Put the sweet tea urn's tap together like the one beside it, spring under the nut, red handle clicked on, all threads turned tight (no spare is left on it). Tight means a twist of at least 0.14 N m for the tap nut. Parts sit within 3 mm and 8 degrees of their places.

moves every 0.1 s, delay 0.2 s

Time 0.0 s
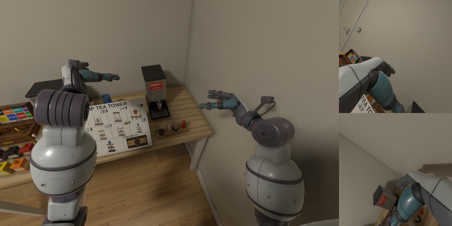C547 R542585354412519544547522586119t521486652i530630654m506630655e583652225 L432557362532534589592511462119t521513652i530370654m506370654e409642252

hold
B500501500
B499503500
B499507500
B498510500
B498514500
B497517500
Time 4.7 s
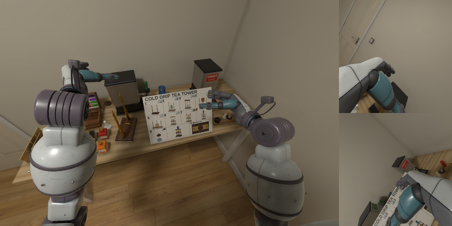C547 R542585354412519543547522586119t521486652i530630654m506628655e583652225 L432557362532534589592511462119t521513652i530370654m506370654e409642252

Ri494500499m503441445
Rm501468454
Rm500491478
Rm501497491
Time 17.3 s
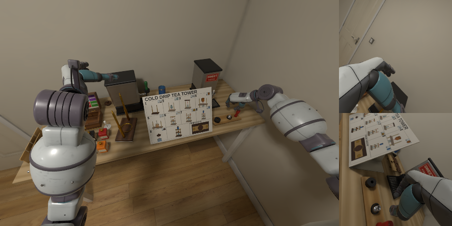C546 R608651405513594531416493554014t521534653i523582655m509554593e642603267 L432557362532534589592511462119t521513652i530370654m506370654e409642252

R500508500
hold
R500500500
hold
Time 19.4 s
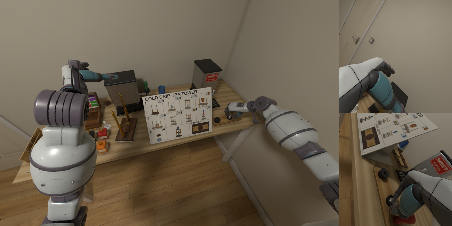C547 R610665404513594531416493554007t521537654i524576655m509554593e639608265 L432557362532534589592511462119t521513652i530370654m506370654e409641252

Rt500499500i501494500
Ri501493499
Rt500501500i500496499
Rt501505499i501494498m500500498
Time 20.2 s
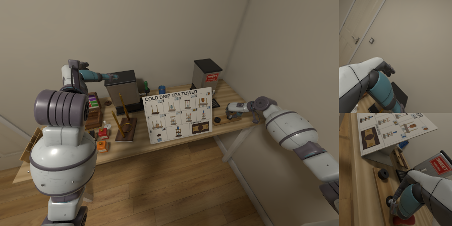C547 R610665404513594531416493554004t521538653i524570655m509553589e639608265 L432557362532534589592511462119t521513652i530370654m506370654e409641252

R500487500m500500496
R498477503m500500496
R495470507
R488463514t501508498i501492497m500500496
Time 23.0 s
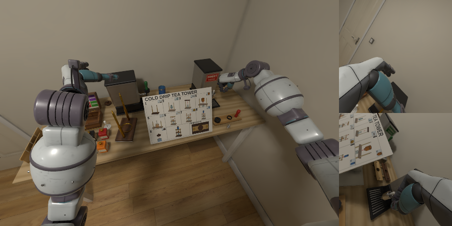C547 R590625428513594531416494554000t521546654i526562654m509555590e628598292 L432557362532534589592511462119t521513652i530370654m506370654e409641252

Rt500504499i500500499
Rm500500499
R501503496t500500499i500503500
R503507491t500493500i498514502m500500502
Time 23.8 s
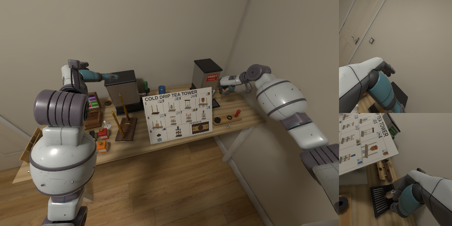C547 R592631420513594531416494555011t521536653i523579656m509555593e633600285 L432557362532534588592511462119t521513652i530370654m506370654e409641251

R512529459t501500500i500501500
R511530459
R511530459
R511529460
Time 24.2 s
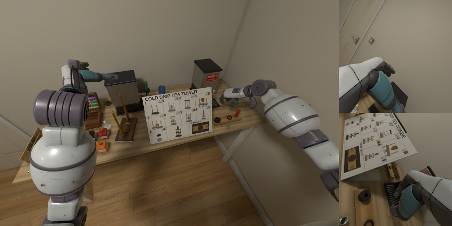C547 R597644401513594531416493555015t521534653i523583655m509555593e642603268 L432557362532534588592511462119t521513652i530370654m506370654e409641252

R510527462
R509524466
R507518475
R504512485
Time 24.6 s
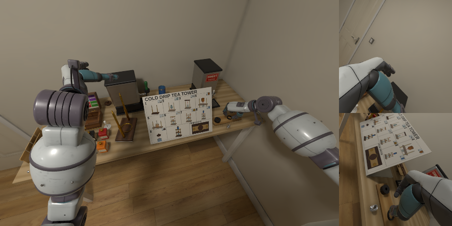C547 R601655386513594531416493554015t521534653i523583655m509555593e649602252 L432557362532534588592511462119t521513652i530370654m506370654e409641252

R502506494
hold
hold
hold
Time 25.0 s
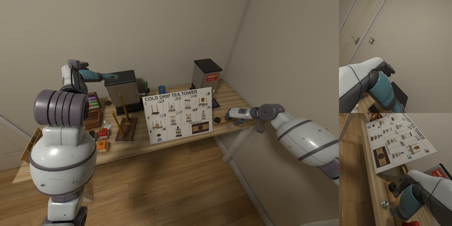C547 R602657384513594531416493554015t521534653i523583655m509555593e650602248 L432557362532534589592511462119t521513652i530370654m506370654e409641252

R500504500
R500508499
R500514499
R500516500
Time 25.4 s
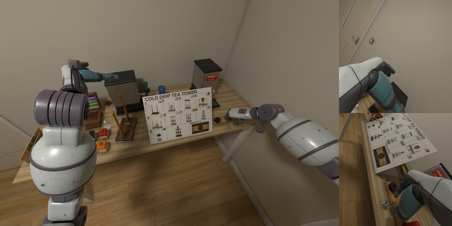C547 R602659383513594531416493554015t521534653i523583655m509555593e650602248 L432557362532534589592511462119t521513652i530370654m506370654e409641252

R499517500
R499515500
R500513500
R501510500
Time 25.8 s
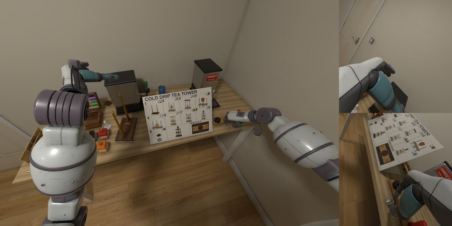C547 R602665383512594531416493554015t521534653i523583655m509555593e648605247 L432557362532534589592511462119t521513652i530370654m506370654e409641252

R500506499
hold
hold
R500500500
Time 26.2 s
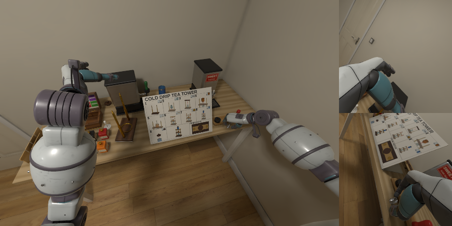C547 R602668383513594531416493554015t521534653i523583655m509555593e647606247 L432557362532534589592511462119t521513652i530370654m506370654e409641252

Ri500498500
Rt500504500i500495500
Ri500495500
Ri500495500
Rt500503500i501495500
Rt500503500i501495500
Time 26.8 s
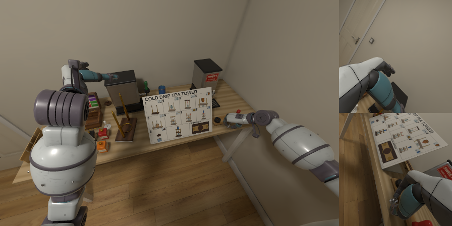C547 R602668383513594531416493554008t522537653i523577655m509555593e647606247 L432557362532534589592511462119t521513652i530370654m506370654e409641252

Rt500503500i501494500
Rt500499500i500498499
Rt500503499i500495498m500500498
Rt501508498i501492497m500499496
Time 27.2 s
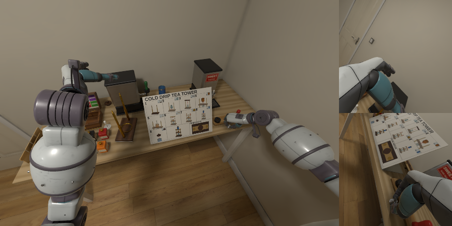C547 R602668383513594531416493554006t521537653i524574655m509555593e647606247 L432557362532534589592511462119t521513652i530370654m506370654e409641252

R500499500
R500494500t501509498m500500496
R500486501i501493498m500500496
R499477505m500500496
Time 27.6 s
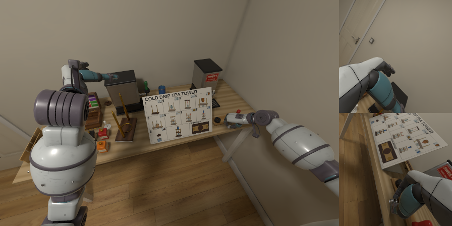C547 R602667383513594531416493554004t521539653i524573655m509554589e648606247 L432557362532534589592511462119t521513652i530370654m506370654e409641252

R497470510500501500500m500500496
R492463520
R488461529500501500500m500500496
R486459535500502500500
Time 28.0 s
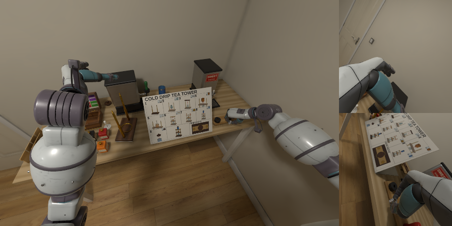C546 R599653389513594531417493555004t521539653i524573655m509554584e648603252 L432557362532534589592511463119t521513652i530370654m506370654e409642252

R486459537m500500496
R485460538500502500500
R485462539500502500500
R484466541500502500500t502508498i501492498m500501499
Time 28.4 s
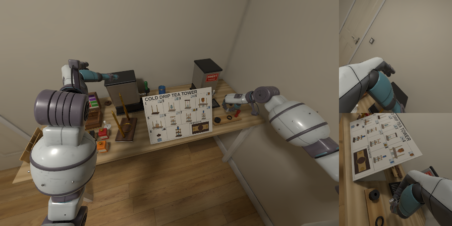C547 R594636405514594530418494558004t521539653i524573655m509554580e643602268 L432557362532534589592511463119t521513652i530370654m506370654e409641252

R482470544500502500500
R481476547500502500500t502509498m500501499
R481481549501502500500
R482488547501502500500
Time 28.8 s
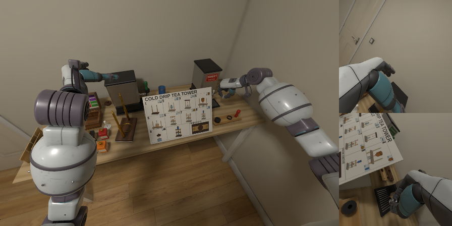C547 R586624424514595529420494560004t522539653i524573655m509556579e632599287 L432557362532534589592511463119t521513652i530370654m506370654e409641252

R483495540501502500500t501508498
R490504525
R496511511501501499500
R501510502
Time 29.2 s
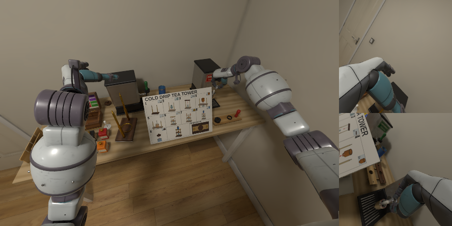C547 R581623437515595529421493561004t522540653i524573655m509556578e620596301 L432557362532534589592511463119t521513652i530370654m506370654e410641252

hold
hold
hold
hold
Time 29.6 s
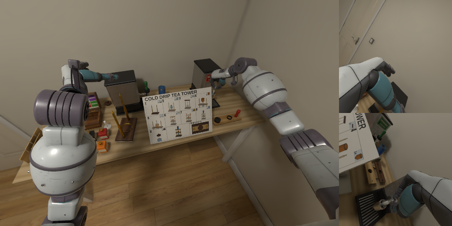C547 R581625438516594530422493562004t522540653i524573655m509556578e619597302 L432557362532534589592511462119t521513652i530370654m506370654e409641252

hold
R500504501
R499507502
R499509501
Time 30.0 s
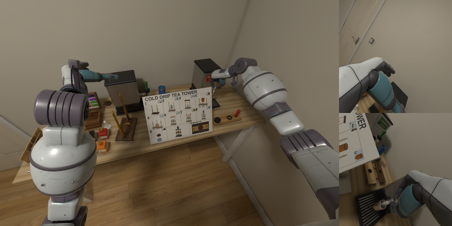C547 R581626438516594530422493562004t522540653i524573655m509556578e619597302 L432557362532534589592511462119t521513652i530370654m506370654e409641252

R500508501
R500508500
R500508500
R500509500
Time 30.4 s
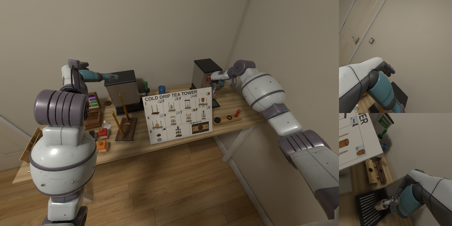C547 R580630439516594530422494562004t522540653i524573655m509556578e618599301 L432557362532534589592511462119t521513652i530370654m506370654e409641252

R500510500
R500512500
R500512500
R500511500
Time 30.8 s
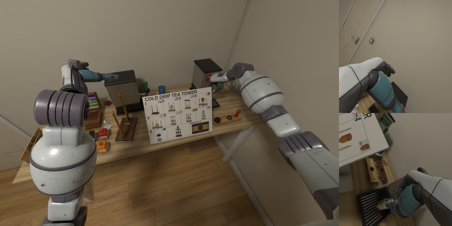C547 R580634439516594530422493562004t522540653i524573655m509556578e617600301 L432557362532534589592511462119t521513652i530370654m506370654e409641252

R500508500
hold
hold
R500501500
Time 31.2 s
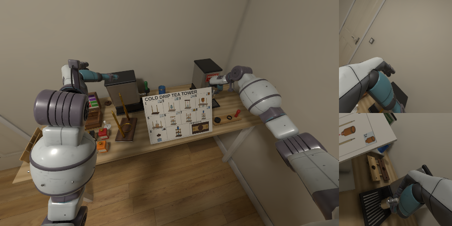C547 R581637439515594530422493562004t521540653i524573655m509556578e617601300 L432557362532534589592511462119t521513652i530370654m506370654e409641252

hold
Rt501506498i501494498
R500501500500501500500t500502499i500498499
R499501500500502500500t500499500i500501500
hold
Ri500501500
Rt501499500i500501500
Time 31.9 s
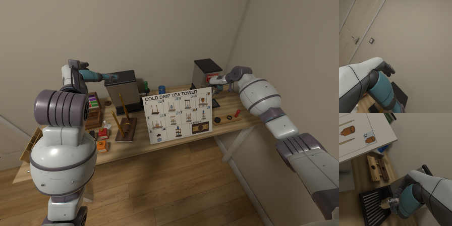C547 R580637439516594530423493563006t521538653i524574655m509556578e617601300 L432557362532534589592511462119t521513652i530370654m506370654e409642252

R500500500t501497500i500504500
R500494500t501493500i499510500m500499503
R501487501t501488500i498515499m500499505
R501478501t500488500i498513500m500499510
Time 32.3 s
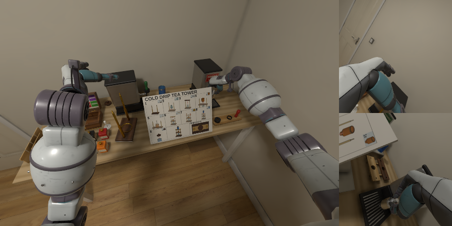C547 R580636438516594529423493563011t522535653i524578655m509555579e617601300 L432557362532534589592511462119t521513652i530370654m506370654e409641252

R501476498499500500500t499489500i498510500m500499509
R503484487498500501500t499494500i499505500m500500508
R507494475496499502500t500498500m500500505
R510500468495498503500t500501500
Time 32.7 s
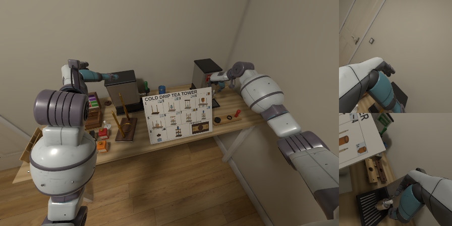C547 R581628437516595528423494563031t521522653i522592655m509554590e619599300 L432557362532534589592511462119t521513652i530370654m506370654e409641252

R510499467495498503500
R511500460493498504500
R512504453492498504500
R511512450491497505500
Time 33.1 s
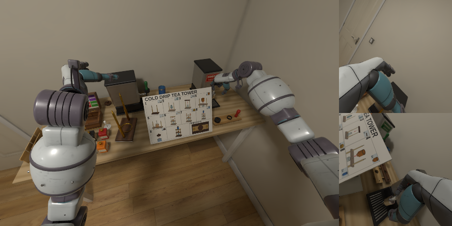C547 R585628422511597522421495562030t521523653i522593654m509554592e628600291 L432557362532534588592511462119t521513652i530370654m506370654e409641252

R508523453489497505500
R502536463489497505500
R497545473489497505500
R494548482491498504500
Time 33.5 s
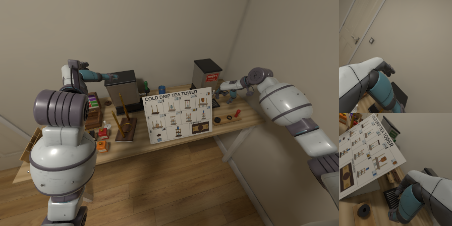C546 R588634404506599511419498559030t521523653i522593654m509554592e636602279 L432557362532534589592511462119t521513652i530370654m506370654e409642252

R495542489494498503500
R498531494
R500520497
R499510498
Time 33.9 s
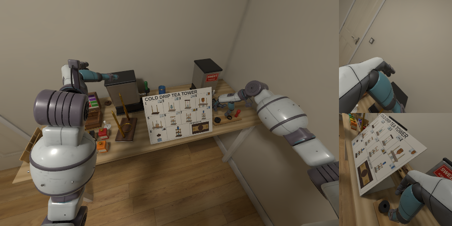C547 R586652397500600500417500557030t521523653i522593654m509554592e634607276 L432557361532534588592511462119t521513652i530370654m506370654e409641252

R499504499
hold
hold
R500503500500496500500
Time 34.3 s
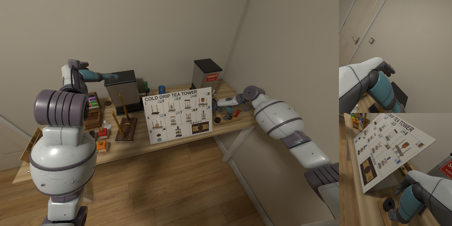C547 R585656396500600500417500556030t521523653i522593654m509554592e633608276 L432557362532534589592511462119t521513652i530370654m506370654e409641252

R500506500500491500500
R500510500500486500500
R500512500500485500500
R500514500499489500500
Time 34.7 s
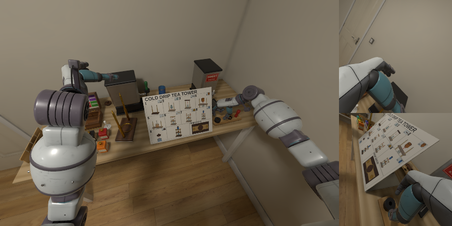C547 R586659396500600501410500544030t521523653i522593654m509554592e631608278 L432557362532534589592511463119t521513652i530370654m506370654e409641252

R500515499
R500515499
R501512500
R500507500
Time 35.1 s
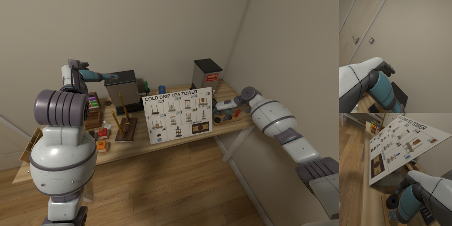C547 R585665396500600500407500538030t521523653i522593654m509554592e629609280 L432557362532534589592511462119t521513652i530370654m506370654e409641252

R500503500
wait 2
Rt500503500i500498500
Rt500505500i500496500
hold
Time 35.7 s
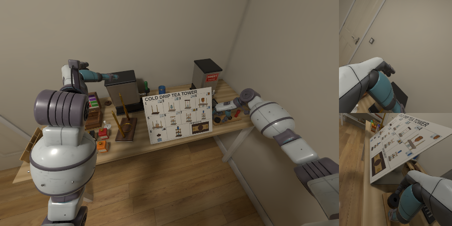C547 R586666396500600500407500538030t521523653i522593654m509554592e628609280 L432557362532534589592511462119t521513652i530370654m506370654e409642252

Rt500504500
Rt500503500i501496500
Rt500503500
Rt500503500i501496500
Rt500503500i500496500
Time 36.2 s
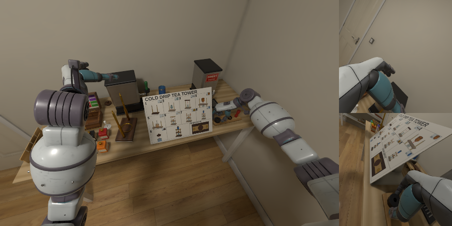C547 R585666396500600500407500538022t522530653i522590655m509554592e628609280 L432557362532534589592511462119t521513652i530370654m506370654e409642252

Rt500499500i500495500
Rt500504499i500494499m500500499
Rt501511498i502488498m500500497
Rt501518496i502483496m500499496
R501499499m500500496
R500493499t501517496i502482496m500500496
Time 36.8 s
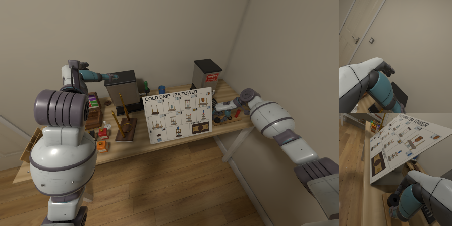C547 R585666396500600500407500538020t522531653i522588655m509554591e628609280 L432557362532534589592511462119t521513652i530370654m506370654e409641252

R500484500m500500496
R500475501m500500496
R504470506m500500496
R508467516500499500500
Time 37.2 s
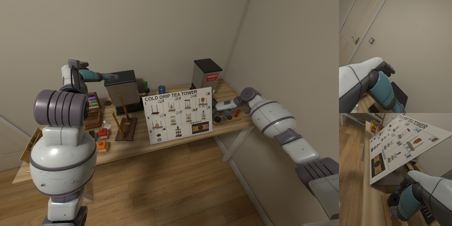C547 R585662396500600500407500538019t521531653i522588654m509554585e630607280 L432557361532534589592511462119t521513652i530370654m506370654e409641252

R513465525m500500496
R516464530500499500500
R516463532500499500500
R513462534500499500500m500502499
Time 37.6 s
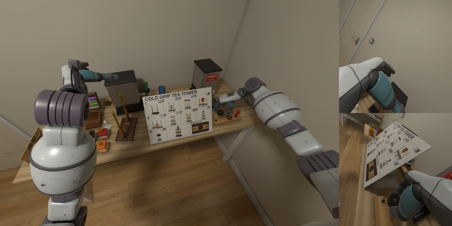C547 R590648403500600500407500537019t521531653i522588654m509554581e628601290 L432557362532534589592511463119t521513652i530370654m506370654e409641252

R507463536500499500500
R499465539
R489471540500499499500
R478478541
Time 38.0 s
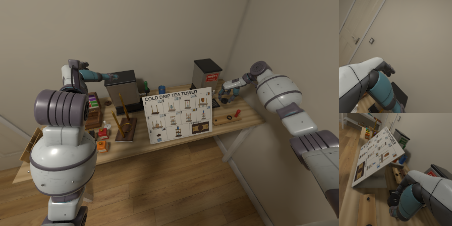C547 R594632418499600500406499535020t521531653i522588654m509556579e621590305 L432557362532534589592511463119t521513652i530370654m506370654e409641252

R472486538500499499500
R472493533501499499500
R479500524
R489508512
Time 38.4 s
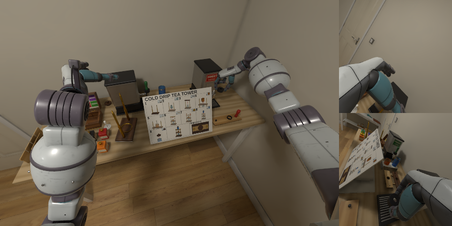C547 R584623436499600499406500533020t521531653i522588654m509556579e606578321 L432557362532534589592511463119t521513652i530370654m506370654e410641252

R497510504
hold
hold
hold
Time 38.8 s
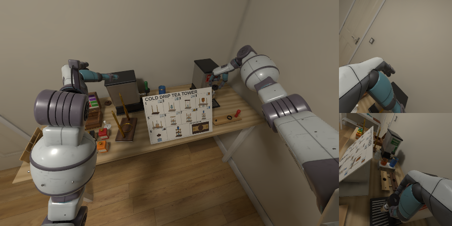C547 R581626439500600500406500534020t521531653i522588654m509556579e601577324 L432557362532534589592511462119t521513652i530370654m506370654e409641252

hold
R500505500
R500509501
R500513501
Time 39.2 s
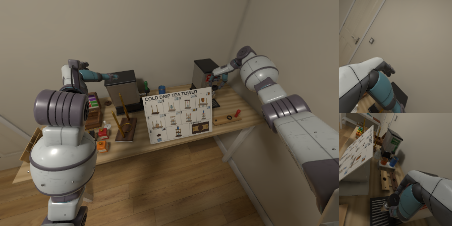C547 R581627439500600500406500534020t521531653i522588654m509556579e601577324 L432557362532534589592511462119t521513652i530370654m506370654e409641252

R500513501
R500512500
R500510499
R500509500
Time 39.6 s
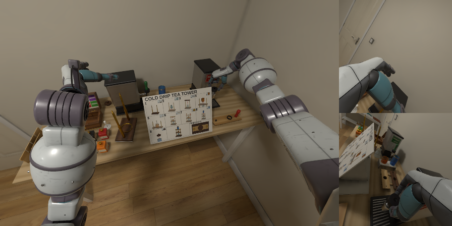C547 R581632439500600500406500534020t521531653i522588654m509556579e600578324 L432557362532534589592511463119t521513652i530370654m506370654e409641252

R500510500
R500510500
R500510500500502500500
R501506500500511500500
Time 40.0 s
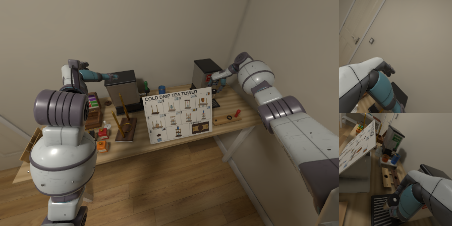C547 R581636439500600500406500534020t521531653i522588654m509556579e599579324 L432557362532534589592511462119t521513652i530370654m506370654e409641252

R501504500500521500500e523523478
R501504500500526500500e526526473
R501504500500527500500e523524474
R501504500500527500500e520523476
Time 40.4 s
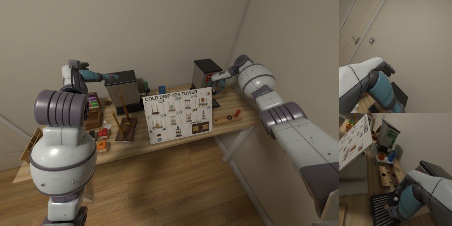C546 R581637440500600500417500555020t522531653i522587654m509556579e606587318 L432557362532534589592511462119t521513652i530370654m506370654e409642252

R501504501501527500500e517519478
R501504501501527500500e514516481
R501503501501526500500t502518496i502485497m500500499
R500504501500517500500
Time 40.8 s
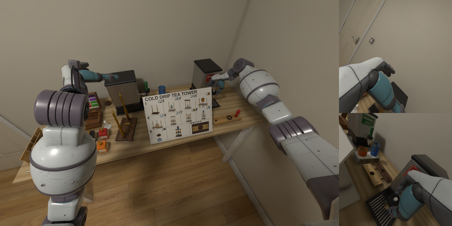C546 R581637439500600500444500583020t522530653i522586654m509556579e613594309 L432557362532534589592511462119t521513652i530370654m506370654e409642252

hold
hold
hold
R501503501500501500500t501514497i501489498
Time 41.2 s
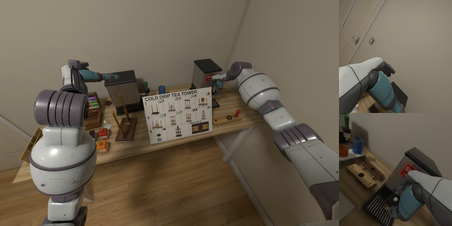C546 R581637439500600500457500590020t522530653i522586654m509556578e614596307 L432557362532534589592511462119t521513652i530370654m506370654e409642252

R501504501500502500500t500505499i500496499
R500504501500502500500t500499500i500501500
hold
Rt501500500i500501500
